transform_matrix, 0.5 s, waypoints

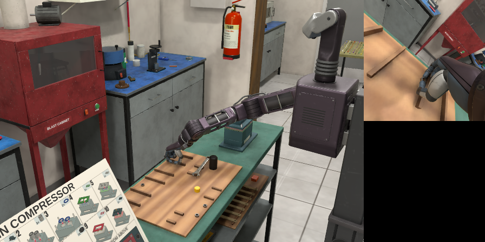R 591 68 10, -1 0 -100, 100 9 -1, 4, tips 15 27 90, 15 49 91, 5 37 56, -8 34 51, -18 34 46. Base. Camera -214 1130 775, 54 -75 -39, -81 -58 0
matrix: -0.094 0.996 -0.009 0.591 0.996 0.094 0.000 0.068 0.001 -0.009 -1.000 0.010; gripper: 0.004; thumb: 0.015 0.027 0.090; index: 0.015 0.049 0.091; middle: 0.005 0.037 0.056; ring: -0.008 0.034 0.051; little: -0.018 0.034 0.046
base: 0.000 0.000 0.000

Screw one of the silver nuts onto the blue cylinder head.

matrix: -0.346 0.938 -0.006 0.566 0.938 0.346 -0.006 -0.071 -0.003 -0.008 -1.000 0.080; gripper: 0.000; thumb: 0.015 0.030 0.089; index: 0.016 0.045 0.090; ring: -0.008 0.035 0.050; little: -0.018 0.034 0.045
